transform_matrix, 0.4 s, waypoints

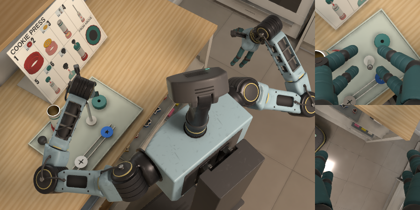R 254 -446 258, 41 1 -91, 66 -70 29, 112, tips 19 -66 131, 19 66 131, -19 66 131, -19 -66 131. L 498 121 220, 43 -18 -88, -40 -91 -2, 27, tips 19 22 131, 19 -21 131, -19 -22 131, -19 22 131. Base. Camera -287 457 1584, 36 -33 -87, -65 -76 1
right matrix: 0.632 0.658 0.410 0.254 0.717 -0.697 0.013 -0.446 0.294 0.286 -0.912 0.258; gripper: 0.112; thumb: 0.019 -0.066 0.131; index: 0.019 0.066 0.131; middle: -0.019 0.066 0.131; ring: -0.019 -0.066 0.131
left matrix: 0.805 -0.405 0.434 0.498 -0.364 -0.914 -0.177 0.121 0.469 -0.015 -0.883 0.220; gripper: 0.027; thumb: 0.019 0.022 0.131; index: 0.019 -0.021 0.131; middle: -0.019 -0.022 0.131; ring: -0.019 0.022 0.131
base: 0.000 0.000 0.000

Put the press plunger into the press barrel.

right matrix: 0.631 0.658 0.411 0.254 0.718 -0.696 0.011 -0.445 0.294 0.288 -0.912 0.258
left matrix: 0.814 -0.381 0.438 0.497 -0.335 -0.924 -0.182 0.117 0.474 0.002 -0.880 0.195; index: 0.019 -0.022 0.132; middle: -0.019 -0.022 0.132; ring: -0.019 0.022 0.132
